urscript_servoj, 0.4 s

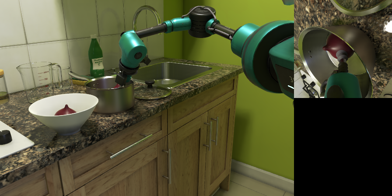R joints -26 119 44 91 -104 75 148, 491 -412 59, 28 -45 -85, -79 40 -47, 0. Torso joints 407. Camera 445 479 323, -5 -95 -32, -100 6 -3
servoj([-0.4561, 2.0722, 0.7729, 1.5810, -1.8217, 1.3175, 2.5869])
rq_move(255)
set_torso([0.407])

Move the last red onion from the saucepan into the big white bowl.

servoj([-0.3896, 2.0833, 0.7853, 1.5624, -1.7798, 1.3738, 2.5290])
